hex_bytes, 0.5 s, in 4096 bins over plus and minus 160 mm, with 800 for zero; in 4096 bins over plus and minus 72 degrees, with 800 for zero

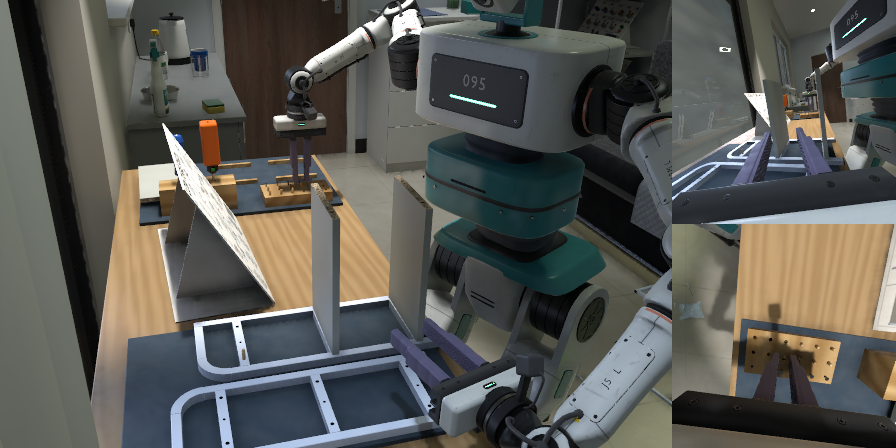R -91 607 1563, 0 100 0, -97 0 -25, 18. L 114 529 744, -50 -4 86, 87 0 50, 45. Base. Camera 675, 0 43 90, 100 0 0

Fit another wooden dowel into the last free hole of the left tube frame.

8047FE883800800800DB5800800800800800800A64800800800
